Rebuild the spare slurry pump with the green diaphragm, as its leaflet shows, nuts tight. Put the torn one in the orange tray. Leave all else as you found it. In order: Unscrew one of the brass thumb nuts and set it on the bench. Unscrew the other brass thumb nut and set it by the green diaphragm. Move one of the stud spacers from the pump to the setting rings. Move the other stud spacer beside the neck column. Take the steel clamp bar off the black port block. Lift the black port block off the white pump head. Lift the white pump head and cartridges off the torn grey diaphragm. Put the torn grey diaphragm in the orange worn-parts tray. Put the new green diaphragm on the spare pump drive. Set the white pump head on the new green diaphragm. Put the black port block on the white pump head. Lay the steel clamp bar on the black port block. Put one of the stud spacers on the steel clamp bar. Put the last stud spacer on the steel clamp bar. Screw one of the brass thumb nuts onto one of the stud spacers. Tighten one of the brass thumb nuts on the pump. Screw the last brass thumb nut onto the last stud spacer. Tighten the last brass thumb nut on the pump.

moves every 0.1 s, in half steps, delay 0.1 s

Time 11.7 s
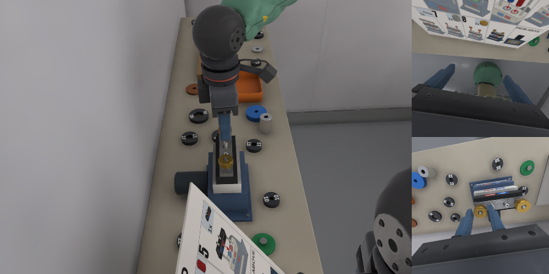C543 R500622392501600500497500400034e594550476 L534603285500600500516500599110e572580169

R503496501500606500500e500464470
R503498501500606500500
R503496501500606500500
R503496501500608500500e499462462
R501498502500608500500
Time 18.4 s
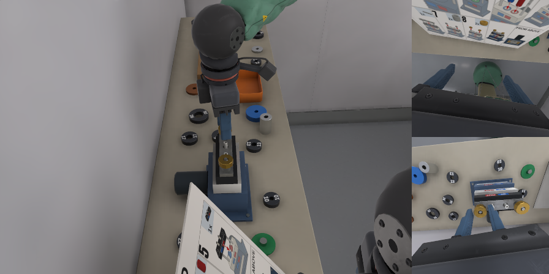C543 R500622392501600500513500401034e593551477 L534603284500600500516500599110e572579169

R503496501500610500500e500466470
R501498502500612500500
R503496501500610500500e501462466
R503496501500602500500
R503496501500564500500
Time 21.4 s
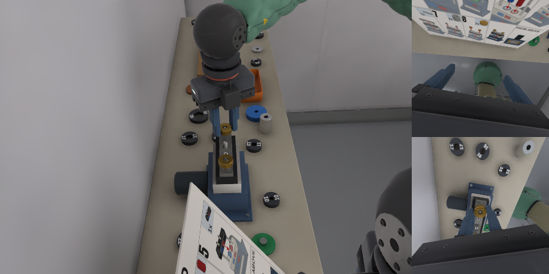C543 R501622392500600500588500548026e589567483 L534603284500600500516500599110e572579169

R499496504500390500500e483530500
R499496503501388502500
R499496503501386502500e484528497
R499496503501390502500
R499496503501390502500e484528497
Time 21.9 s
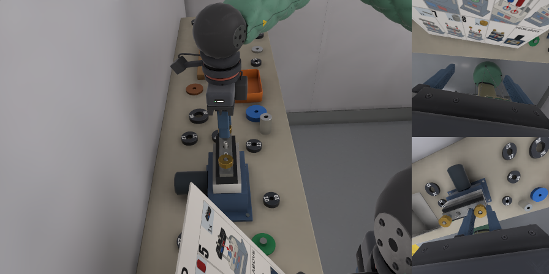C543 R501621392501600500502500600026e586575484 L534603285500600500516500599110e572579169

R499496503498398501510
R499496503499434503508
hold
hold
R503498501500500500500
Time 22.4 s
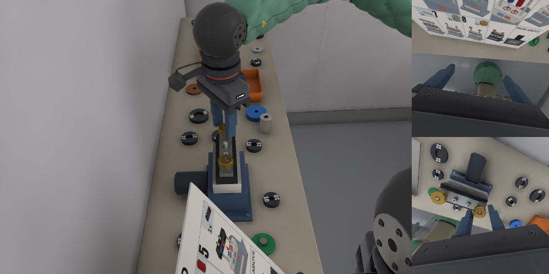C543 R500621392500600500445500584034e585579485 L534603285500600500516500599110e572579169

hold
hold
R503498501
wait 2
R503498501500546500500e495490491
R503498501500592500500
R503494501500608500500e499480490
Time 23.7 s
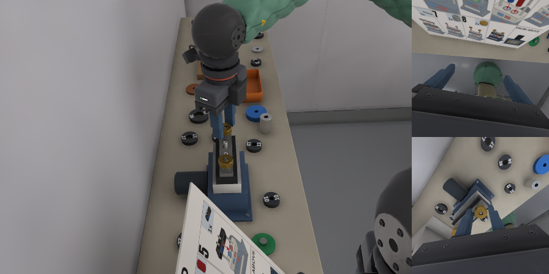C543 R500621392501600500556499583034e587572484 L534603285500600500516500599110e572579169

R503498501500612500500e500478489
R503496501498610501500
R503496501500610500500e500476487
R503498503500610500500
R503496501500612500500e501474485
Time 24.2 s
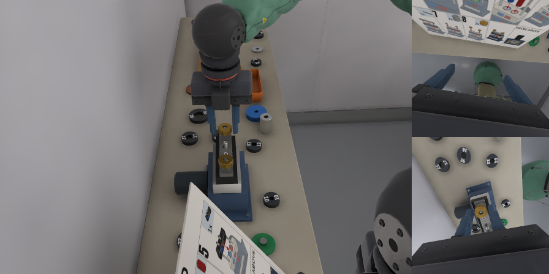C543 R500622392501600500600500493034e589564482 L534603285500600500516500599110e572579169

R503496501500610500500
R503496501501608502500e500472483
R503498501501610502500
R503496501500610500500e501468478
R503498501500610500500
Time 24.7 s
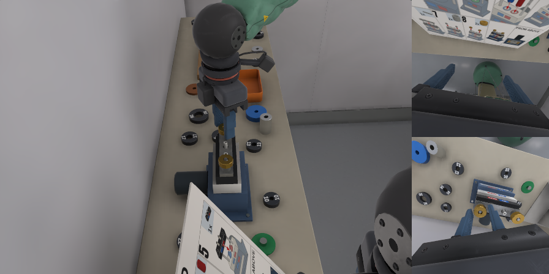C543 R500622392500600500533500406034e592555479 L534603284500600500516500599110e572579169

R503496501500610500500e500468477
R503498501500612500500
R503496503500612500500e501464472
R503496503500610500500
R503496501500612500500e503462465
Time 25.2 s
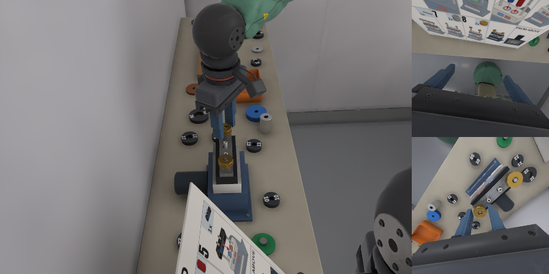C543 R500622392500600500444500417034e595545474 L534603285500600500516500599110e572579169

R503498501500602500500
R501496502501562502500
R501496502500522500500
hold
R503498503500500500466
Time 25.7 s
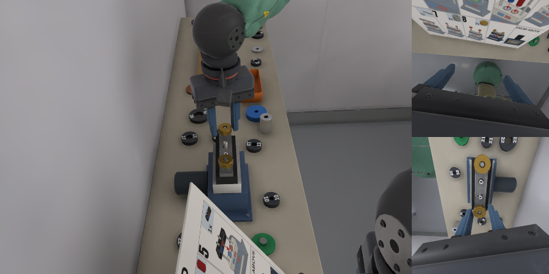C543 R500621392500600500404500474034e598536468 L534603284500600500516500599110e572579169

hold
hold
hold
R500496500500492500500
R502496499500452500500
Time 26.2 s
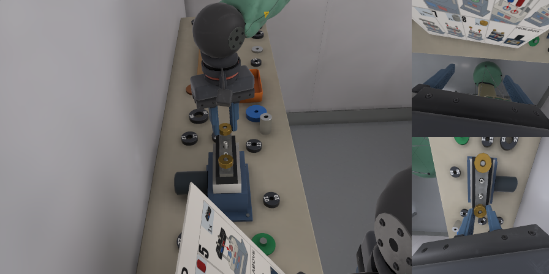C543 R500622392500600500403500474027e598536468 L534603285500600500516500599110e572580169

R502496499499412503500e477540519
R502496499498394501500
R502496499498390501500
R502496499498388501500e477550519
R502496499498388501500
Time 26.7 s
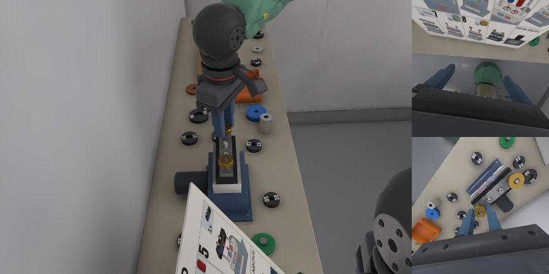C543 R500621392500600500448500415027e595545474 L534603285500600500516500599110e572579169

R502496499498388501500e477546514
R503496501498388501500
R503496501498388501500
R503496501500390500500e478544510
R503496501498390501500e480536505
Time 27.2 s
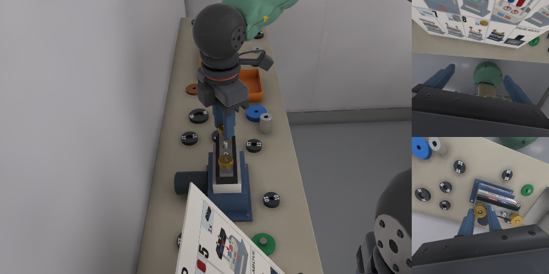C543 R500621392500600500557500418027e592556479 L534603284500600500516500599110e572579169

R503496503497390499500
R501496504500390500500e480538505
R501496504500390500500
R501496504500390500500e479534501
R499496504500390500500
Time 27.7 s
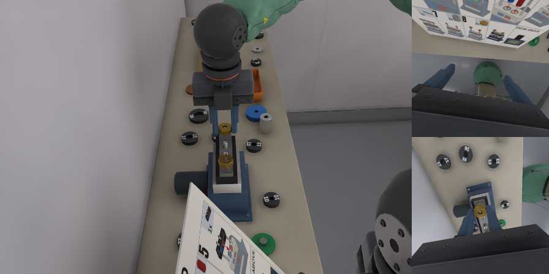C543 R500621392500600500600500509027e589565482 L534603284500600500516500599110e572579169

R499496504500390500500e483532500
R499496504500390500500
R499496504500392500500e482530498
R499496503500390500500
R499496503501388502500e484526497
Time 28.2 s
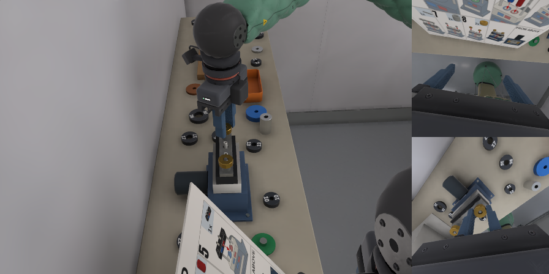C543 R501621392501600500543500590027e587572484 L534603285500600500516500599110e572580169

R499496503501388502500
R499496503501388502500e484528497
R498496501499396503510
R498496501499436503507
R498498501501478502500
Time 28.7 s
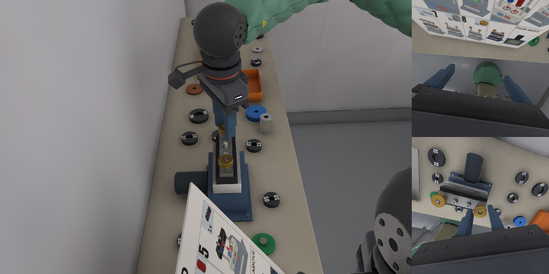C543 R500621392500600500449500586037e585579485 L534603285500600500516500599110e572579169

R503498501500496500500
hold
hold
hold
hold
R503500501500548500500e495490491
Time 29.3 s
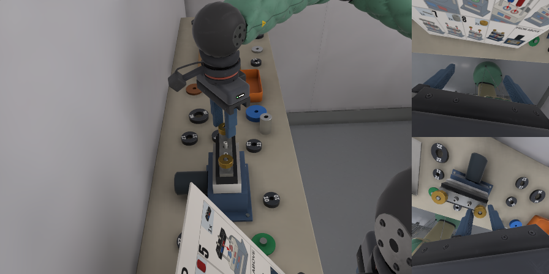C543 R500621392500600500445500583034e585580485 L534603285500600500516500599110e572579169

R503500501500594500500
R503496501500610500500e499480492
R503496501500610500500
R503496501500608500500e499480490
R503498503500608500500
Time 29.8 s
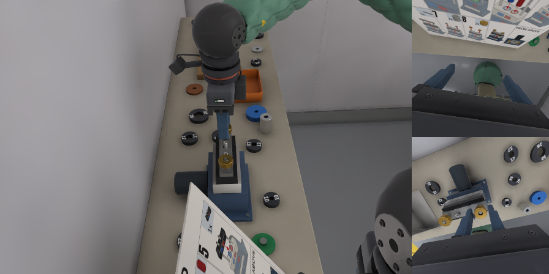C543 R500621392500600500508500600034e586575484 L534603284500600500516500599110e572579169

R503496501500610500500e500480489
R503498501500612500500
R503496501500612500500e500476487
R503496501501610502500
R503496503500610500500e500476487
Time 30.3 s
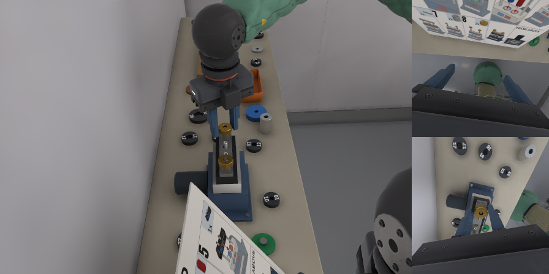C543 R500622392501600500590499543034e588567483 L534603284500600500516500599110e572580169

R503498503500612500500
R503498501500612500500e499476485
R503498501500608500500
R503496501500608500500e500472483
R503496501501612502500
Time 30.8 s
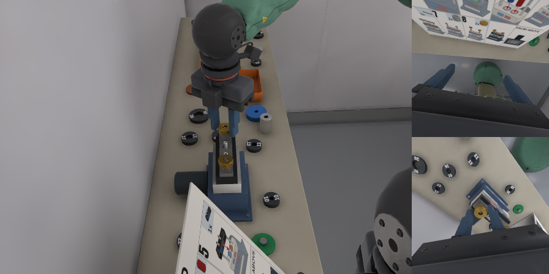C543 R500622392501600500577499436034e591560480 L534603284500600500516500599110e572579169

R503496501501612502500e501470478
R503498501500612500500
R503496501500610500500e500468477
R501496502500610500500
R503496501500612500500e501464472
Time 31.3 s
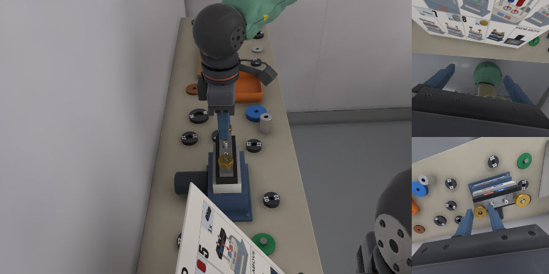C543 R500622392500600500493500400034e594550476 L534603284500600500516500599110e572580169

R503498503500612500500
R503496501500612500500e501462466
R503496501500604500500
R503496501500564500500
R503498503500522500500
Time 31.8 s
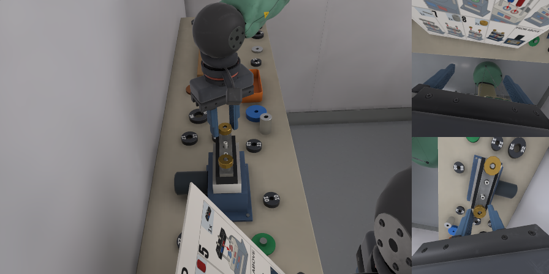C543 R500621392500600500410500456034e597538470 L534603285500600500516500599110e572579169

hold
R501498502500500500466
hold
hold
hold
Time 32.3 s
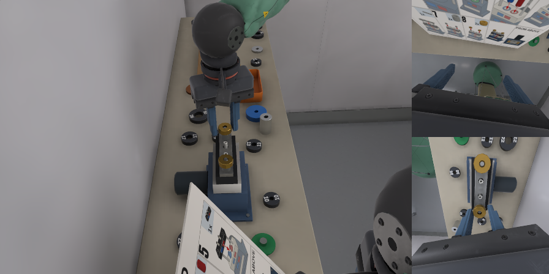C543 R500621392500600500404500474033e598537469 L534603285500600500516500599110e572579169

R501498502501492502500
R501498502501454502500
R500496500498412501500e479542518
R502496499498394501500
R502496499498390501500
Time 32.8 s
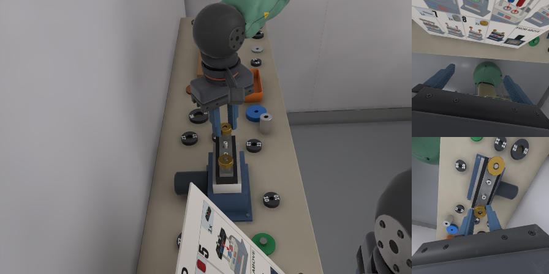C543 R500621392500600500418501443027e596541471 L534603284500600500516500599110e572580169

R503496501498390501500e477548519
R503496501498390501500
R503496501498390501500e477546514
R503496501498388501500
R503496501498390501500e478542510
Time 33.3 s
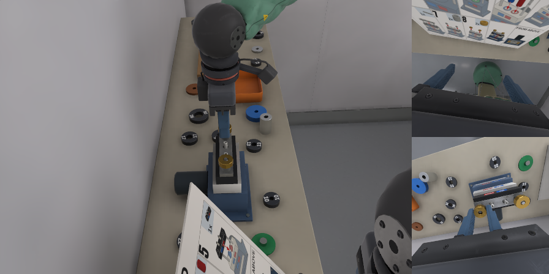C543 R500621392500600500508500400027e593552477 L534603284500600500516500599110e572580169

R503496501498390501500
R503496503498388501500e479540507
R501496504500388500500
R501496504500390500500
R501496504499388498500e480538503
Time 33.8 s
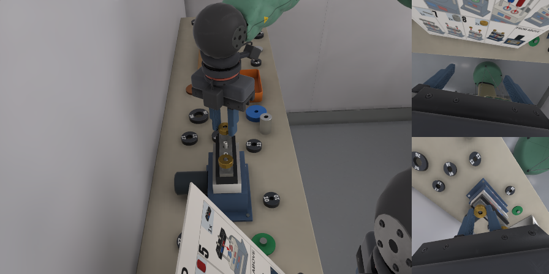C543 R500621392500600500590500457027e590561481 L534603284500600500516500599110e572579169

R501496504500390500500
R501496504500390500500e484532502
R499496504500390500500
R499494504500390500500e483530500
R499494504500388500500
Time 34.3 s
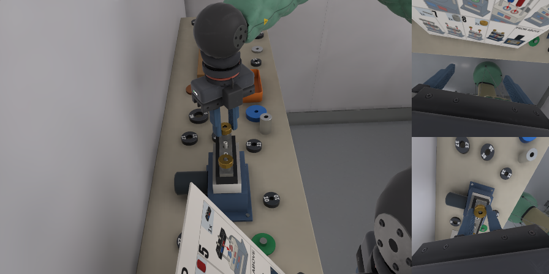C543 R501621392500600500582500557027e588570484 L534603284500600500516500599110e572580169

R499494504500388500500e484526497
R499492503500390500500
R499492503500390500500e484526497
R499490503501390502500e483524495
R499492503501400502500e486524496
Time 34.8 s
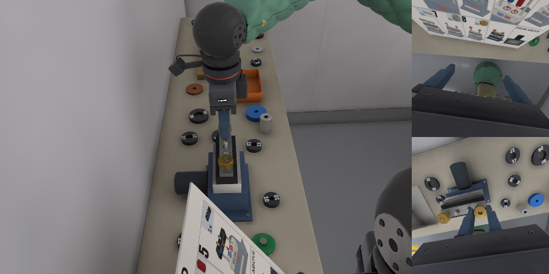C543 R501621392501600500502500600027e586577485 L534603285500600500516500599110e572579169

R501496502500434500500e488518496
hold
R501498502501496502500
hold
hold
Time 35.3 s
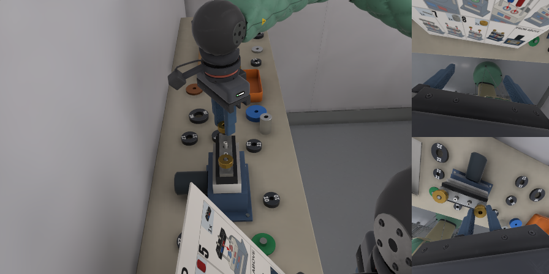C543 R500620392501600500446500584027e585579485 L534603285500600500516500599110e572579169

R501486502
R503472503500504500500
R521460512501510502500
R547458524500514500500
R565476539498522501500
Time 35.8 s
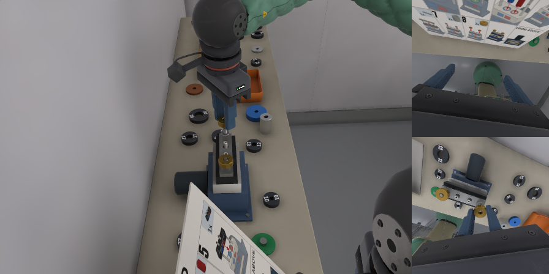C543 R502616393500600501448499585027e586577486 L534603285500600500516500599110e572579169

R570508549498532501500e555506546
R550538552500536500500
R524556549499536498500
R493576541499534498500
R473586539500532500500
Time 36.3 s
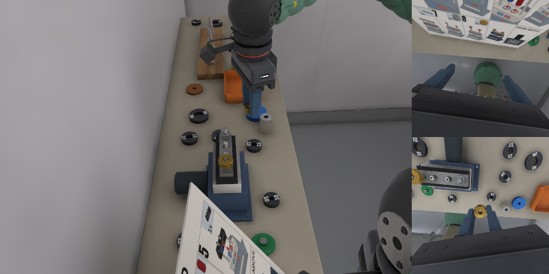C543 R515620405500600500473500596027e600580497 L534603285500600500516500599110e572580169

R467590533500528500500e488536502
R468592528500526500500
R476588521501520502500
R484584514501514502500
R493562509
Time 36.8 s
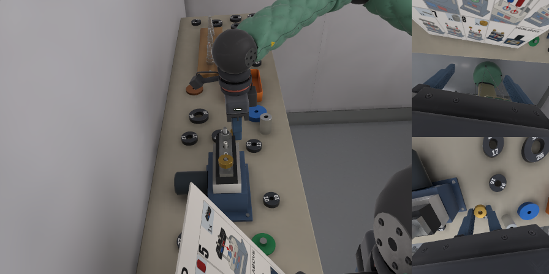C543 R507646413500600500499500600027e599590500 L534603285500600500516500599110e572580169

R497544503500502500500e488518496
R501526502
R502516499
R502508499
hold
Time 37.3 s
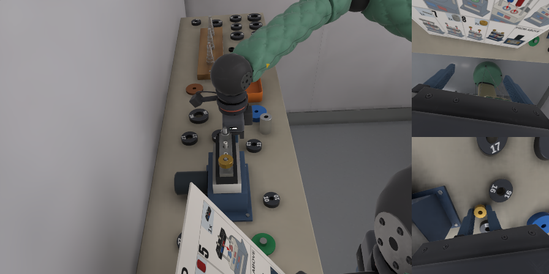C543 R505657414500600500502500600027e598595500 L534603285500600500516500599110e572580169

hold
R503498501500502500515
hold
hold
hold
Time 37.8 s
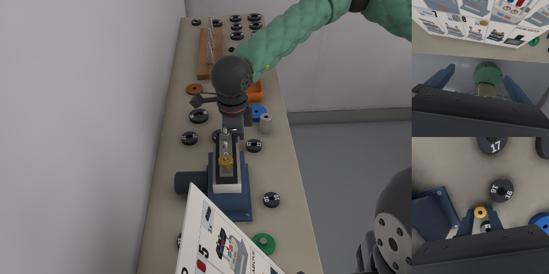C543 R505658414500600500502500600040e598595500 L534603285500600500516500599110e572580169

hold
hold
R502484499
R502466499500506500500
R506440494500524500500
R512418485500546500500e497466491
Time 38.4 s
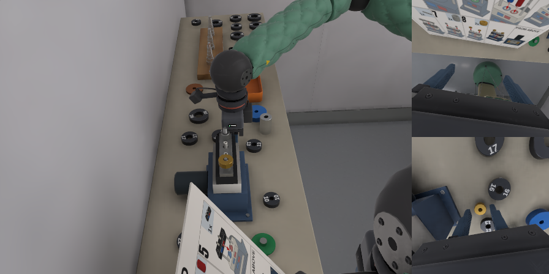C543 R505653414501600500507500600042e598594500 L534603285500600500516500599110e572580169

R516414479501572502500e495456485
R520418474500594500500e494454483
R522434471500600500500e491458482
R520444472500604500500e491460482
R522454471500604500500e491466482
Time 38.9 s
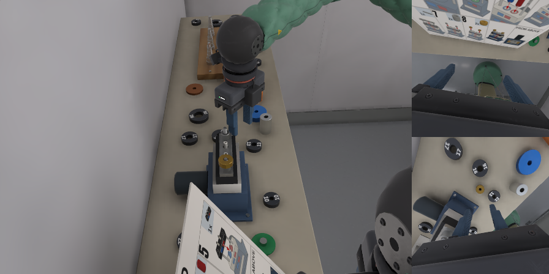C543 R509634408500600500568500573042e599582497 L534603285500600500516500599110e572579169

R522458471500602500500e493466481
R520460472500606500500e495460480
R518464472498606501500e495462480
R515468471498606501500e493464479
R511472471500602500500e489464474
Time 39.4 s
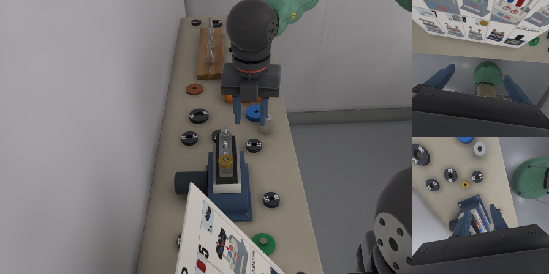C543 R515623399500600500596500473042e600570493 L534603285500600500516500599110e572579169

R506476470500604500500e486464471
R502478470500604500500e487462469
R499478468500606500500e485458465
R495482468500604500500e483460464
R491484469500606500500e482460460
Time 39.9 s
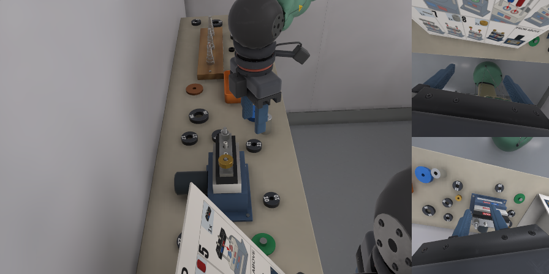C543 R515617391500600500531500405042e599558486 L534603285500600500516500599110e572580169

R487486469500606500500e480460456
R484488467500606500500e479460452
R480488469500606500500e480458450
R479492469501602502500e479460448
R478494467501602502500e478460442
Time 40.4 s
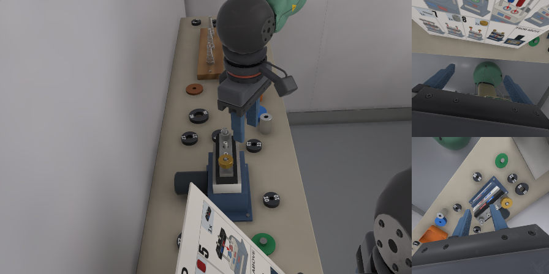C543 R510615382501600500437500422042e596546475 L534603284500600500516500599110e572579169

R475494466500604500500e478460438
R474496467500604500500e477462434
R470500468501604502500e476464432
R472508469501598502500e474468433
R483518481498566501500e475486452
